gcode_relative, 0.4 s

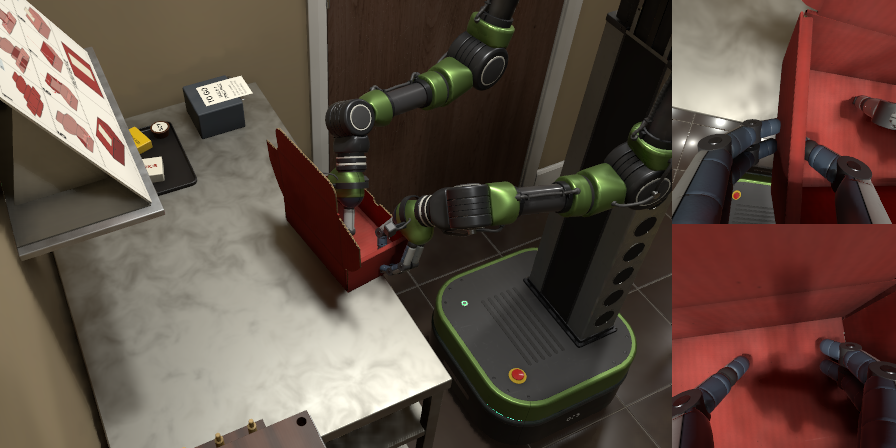R 625 -56 882, 42 -1 -91, 9 -99 5, 71, tips 0 -44 146, 12 44 146, -12 44 147. L 557 81 890, 44 -8 -90, 14 -98 16, 4, tips 0 10 143, 12 -11 145, -12 -12 145. Base. Camera 1041 884 2013, -29 -61 -74, -90 43 0

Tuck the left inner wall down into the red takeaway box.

T1 G91 G1 X0.0 Y0.0 Z0.0 A0.0 B0.0 C0.0 S79.1
T1 M100 (thumb) 0.0 -1.2 -0.5
T2 G91 G1 X-0.1 Y-0.5 Z-2.2 A5.7 B0.9 C0.1 S0.0
T2 M100 (thumb) 0.0 1.2 0.4
T2 M100 (index) 0.0 -1.1 1.1
T2 M100 (middle) 0.0 -1.3 0.2
